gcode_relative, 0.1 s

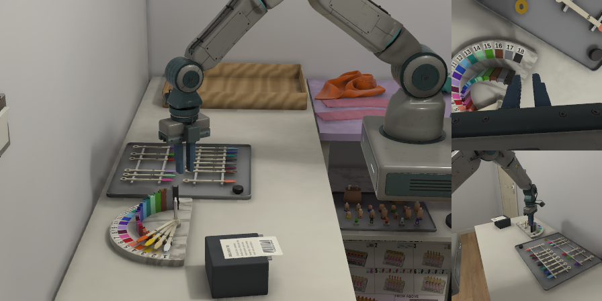R 615 180 111, 1 0 -100, -82 -58 -1, 17. Base. Camera 433 1792 806, 5 -93 -37, -100 -5 0

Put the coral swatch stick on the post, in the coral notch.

G91 G1 X-6.0 Y-24.9 Z-10.5 A0.0 B0.1 C10.3 S17.0
